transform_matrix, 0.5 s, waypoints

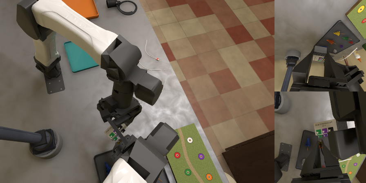R 234 -100 138, -6 29 -96, 89 46 8, 10. L 283 -29 133, -26 -34 -90, 43 -88 21, 36. Camera 209 -220 733, 20 40 -89, 94 -33 7
right matrix: -0.462 0.885 -0.060 0.234 0.840 0.458 0.290 -0.100 0.284 0.083 -0.955 0.138; gripper: 0.010
left matrix: 0.866 0.426 -0.262 0.283 0.331 -0.881 -0.338 -0.029 -0.375 0.206 -0.904 0.133; gripper: 0.036

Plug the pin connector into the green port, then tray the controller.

right matrix: -0.445 0.879 -0.172 0.214 0.834 0.477 0.277 -0.083 0.326 -0.020 -0.945 0.138; gripper: 0.000
left matrix: 0.807 0.475 -0.352 0.261 0.363 -0.868 -0.338 0.000 -0.466 0.145 -0.873 0.118; gripper: 0.026
